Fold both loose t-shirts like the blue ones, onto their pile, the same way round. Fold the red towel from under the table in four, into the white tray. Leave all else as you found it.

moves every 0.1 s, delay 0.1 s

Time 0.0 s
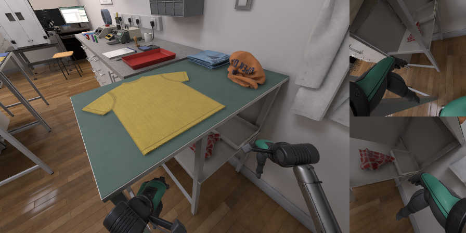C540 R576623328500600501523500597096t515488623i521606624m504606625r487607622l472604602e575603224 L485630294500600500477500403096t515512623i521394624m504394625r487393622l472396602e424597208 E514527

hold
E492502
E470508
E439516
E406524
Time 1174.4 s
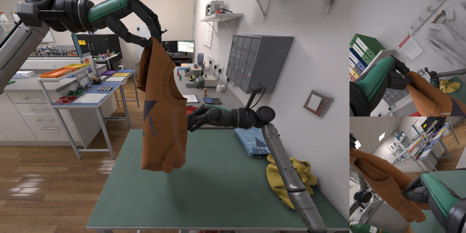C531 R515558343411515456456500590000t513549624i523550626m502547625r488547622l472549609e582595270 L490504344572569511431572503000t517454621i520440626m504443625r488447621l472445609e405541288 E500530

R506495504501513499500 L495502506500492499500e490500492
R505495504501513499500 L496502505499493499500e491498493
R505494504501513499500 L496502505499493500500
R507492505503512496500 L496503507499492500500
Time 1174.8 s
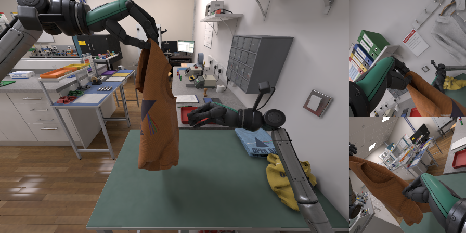C531 R518556346405517476475500597000t513549624i523550626m502547625r488547622l472549609e584597265 L488505347571568519431572495000t517454621i520440626m504443625r488447621l472445609e401542285 E500530

R508489508506510492500t502496501i498500500m502503500r500504500l500503500 L496502508500492500500
R508487509507509491500t502494501l500504500 L496503508500492500500
R507487509506508491500t501495500 L495503509499492499500
R507487509506508491500t500496500i500498499 L495503508499493499500
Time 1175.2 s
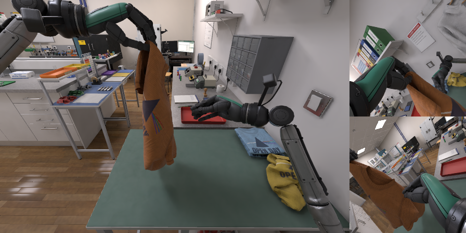C531 R521552349404527493491494599000t514546624i522553626m504549625r488549622l472551609e588595265 L486507351568569526432572486000t517454621i520440626m504443625r488447621l472445609e398541283 E500530

R507488509507509490500t500498499m500501500 L495503508500493500500
R507488508507509490500t500499499i500498499 L496503508500492500500
R507488508507509491500 L496503508499492500500
R507487509507509491500t501503499 L495503508499492500500
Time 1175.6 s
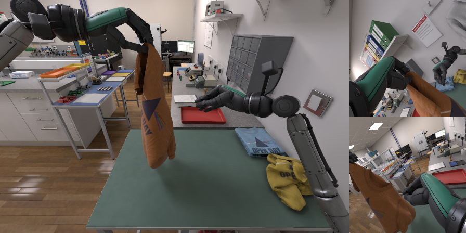C531 R524547354409541508502485599000t513542624i522549625m504550625r488551622l472553609e591591268 L484508355565568533435573478000t517454621i520440626m504443625r488447621l472445609e396541281 E500530

R507488509506508491500t501504499i500501500m500499500 L495503508499492500500
R507488509506508491500 L496503508499492500500
R507488509507509490500 L496503508500493500500
R506488508507509490500t501503499i501502500 L496503508500493500500
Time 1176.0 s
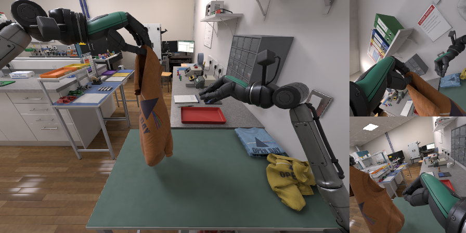C531 R527542359417551524512474596000t513542624i522549625m504550626r488551622l472553609e593587272 L481510359561569539438572469000t517454621i520440626m504443625r488447621l472445609e394540279 E500530

R506488508507509491500t501502499 L496503508499492499500
R506488509507509491500 L495503508499492499500
R506488509506508491500t501503499 L495503509500492500500e495494494
R505488510506505489500 L497503510500492500500
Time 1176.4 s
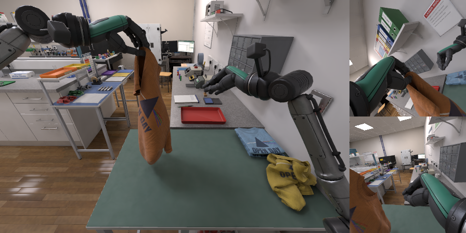C531 R531537363430558541520462590000t513542623i522548625m504550626r488551622l472553609e594583276 L479511363557569545443572461000t517454621i520440626m504443625r488447621l472445609e393539277 E500530

R505487511507502488500 L498503511499492500500
R504488511506500487500m500499499 L498504511499491500500
R503487511506500487500 L498502511500491500500
R503487511506500487500 L497503511499491500500
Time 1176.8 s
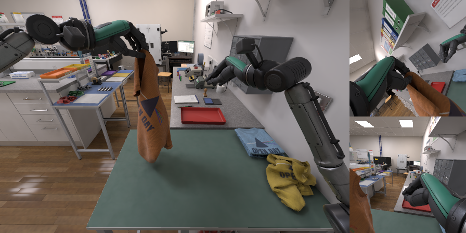C531 R533533368443566549516450585000t513542623i522548625m504550626r488551622l472553609e595577280 L478513368551569552448572454000t517454621i520440626m504443625r488447621l472445609e392537277 E500530

R503487511506500487500 L497503511499491499500
R504486511507500488500 L497502511500491499500
R504487511507500488500 L498503511500491500500
R503488511506500487500i501503501 L498502512499491500500
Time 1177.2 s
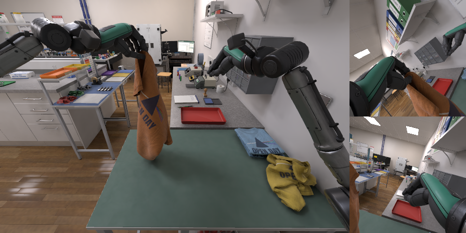C531 R535527374456570556505440580000t513542623i522548625m504550625r488551622l472553609e596571284 L476515373544569557456572447000t517454621i520440626m504443625r488447621l472445609e393536277 E500530

R503487511506500487500t500503499 L498503512499491500500e503495503
R503487511506501487500 L498503511499491500500
R503487511506501487500 L498502511500492500500
R503488511506500488500t500502499i500501500 L498503511500492500500
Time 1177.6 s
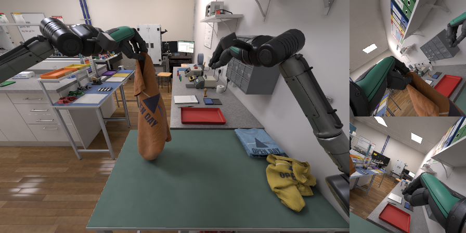C531 R537522379471572563493433574000t513543623i523550626m504550625r488551622l472553609e596564288 L475517379536570561464571440000t517454621i520440626m504443625r488447621l472445609e395535279 E500530

R503489510506500489500 L498502511499492500500
R502493506504500493500 L498501507500494500500
R501497502
hold
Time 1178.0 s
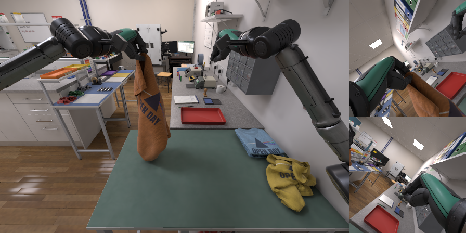C531 R539518383482571568482430569000t513542623i522548625m504550625r488551622l472553609e595560290 L474518383529570565470571436000t517454621i520440626m504443625r488447621l472445609e397535282 E500530

hold
hold
hold
hold
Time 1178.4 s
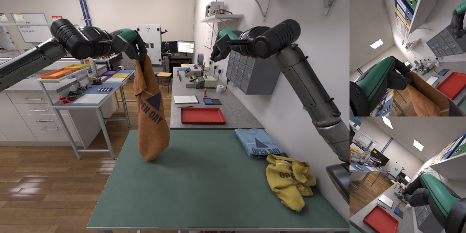C531 R539518383482571568482429569000t513542623i522548625m504550625r488551622l472553609e595560290 L474518383529570565471571436000t517454621i520440626m504443625r488447621l472445609e397535282 E500530

hold
hold
hold
hold
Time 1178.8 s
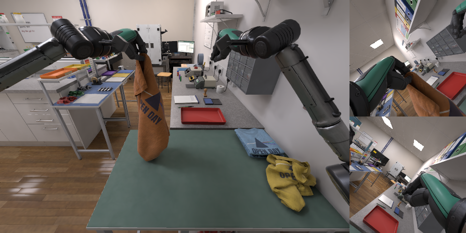C531 R539518383482571568482429569000t513542623i522548625m504550625r488551622l472553609e595560290 L474518383529570565470571436000t517454621i520440626m504443625r488447621l472445609e397535282 E500530

hold
hold
hold
hold
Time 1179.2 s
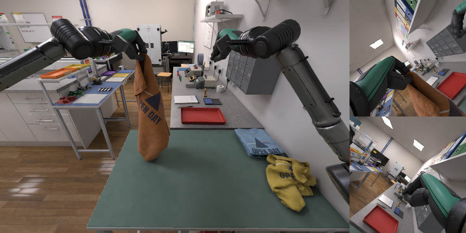C531 R539518383482571568482429569000t513542623i522548625m504550625r488551622l472553609e595560290 L474518383529570565470571436000t517454621i520440626m504443625r488447621l472445609e397535282 E500530

hold
hold
hold
R500504498498500506500t500500499i501505501m500501500r500502500l500502500 L502498496500503500500
R500508495495499512500t500489501i502513503m500507501r500507500l499508501 L504496493500506500500
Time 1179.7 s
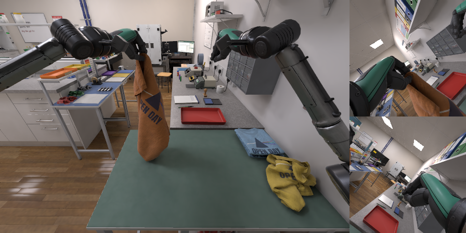C531 R539518383482571568482429569000t513542623i522548625m504550625r488551622l472553609e595560290 L474518383529570565470571436000t517454621i520440626m504443625r488447621l472445609e397535282 E500530

R501510494494499514500t500478501i502524503m499518501r500518500l499519501 L504496491500507500500
R501510494494499514500t500477501i502525501m500520500r500523501l500520500 L504496491500507500500
R501510495493499515500t501485500i500518500r500516500 L504495491500507501500
R501510495493500515500i498508498m501509500l501507499 L504495491501507501500
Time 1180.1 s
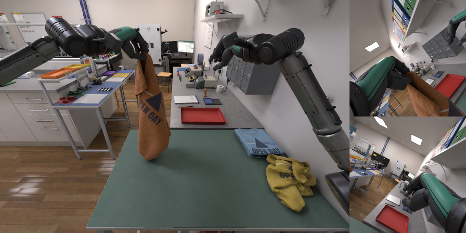C531 R538522381467571562495433574028t513524624i524567629m503566626r488567622l471570610e595565288 L476517380535570562464571439000t517454621i520440626m504443625r488447621l472445609e396535280 E500530

R501511495494500514500t501499500i498504498m500504500r500502499l501503499 L504496492501507500500
R500511495494499514500i498501498m500502500 L504496492500508500500
R500511495494499514500 L504496491500508500500
R501511494494500515500t501501500 L504495491500507500500
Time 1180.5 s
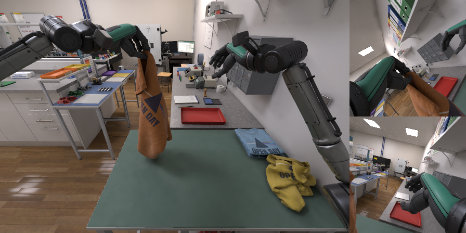C531 R538527379451568555508441580042t514518624i522575626m504574626r488575622l472576609e595571285 L478515376541570558457571444000t517454621i520440626m504443625r488447621l472445609e395534279 E500530

R501511494493500515500 L504496492500507501500
R501511495493499514500i500499500 L504496492501507501500
R500511495494499514500 L505496491501507500500
R500511495494499514500 L505496491500507500500
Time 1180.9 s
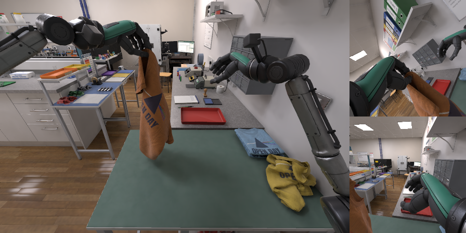C531 R538531376436561548520453586041t514518624i521575625m504574626r488575622l472577609e594577282 L480513372546570554451571450000t517454621i520440626m504443625r488447621l472445609e395535279 E500530

R500511494494499514500 L504496492500507500500
R501511494494499515500 L504496492500507501500e500499500
R501512495494500515500 L504495492500507501500
R500512495493500514500 L504495492500507500500
